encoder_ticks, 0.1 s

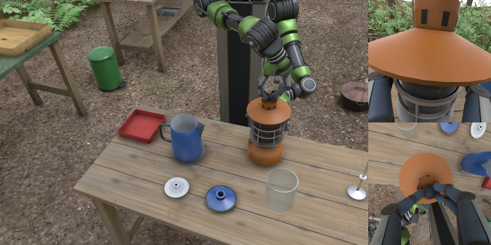R joints -45 37 61 27 -80 122, 502 243 305, 3 -13 -99, 21 -97 14, 18, tips 0 -19 144, 12 16 146, -12 17 146. L joints 32 -8 64 91 -82 -31, 499 241 184, 98 -20 -9, -20 -98 1, 126, tips 0 75 145, 12 -74 147, -12 -74 146. Torso joints 821. Base. Camera 1416 343 1002, -67 -33 -66, -35 93 -11
1540,2472,2738,2356,1137,3438,18,0,-19,144,12,16,146,-12,17,146,2409,1960,2773,3081,1110,1700,126,0,75,145,12,-74,147,-12,-74,146,821,0,0,2048

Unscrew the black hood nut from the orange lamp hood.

1550,2534,2626,2423,960,3049,3,0,5,134,12,0,139,-12,-3,138,2408,1960,2774,3081,1111,1701,126,0,75,145,12,-74,147,-12,-74,146,821,0,0,2048
